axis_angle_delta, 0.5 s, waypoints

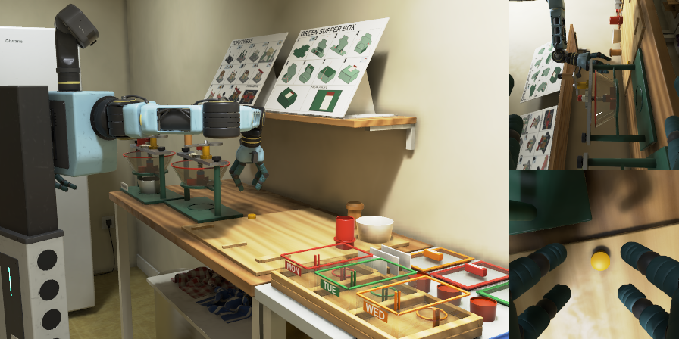R 462 -315 120, 11 21 -97, 86 -51 -1, 38, tips 18 -27 131, 19 27 131, -19 27 131, -19 -27 131. L 164 235 155, 21 -98 3, 3 -3 -100, 112, tips 19 66 131, 19 -66 131, -19 -66 131, -19 66 131. Base. Camera -824 -1454 448, 75 65 -16, 65 -76 -1

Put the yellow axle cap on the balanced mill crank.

right position: 0.9 -0.1 -8.9; rotation: 0.21 -0.22 -0.95 3.6; gripper: 3.8; thumb: 0.0 0.0 0.0; index: 0.0 0.0 0.0; middle: 0.0 0.0 0.0; ring: 0.0 -0.1 0.0
left position: 0.0 0.0 0.0; rotation: 0.83 -0.38 -0.40 0.1
base: 0.0 0.0 0.0
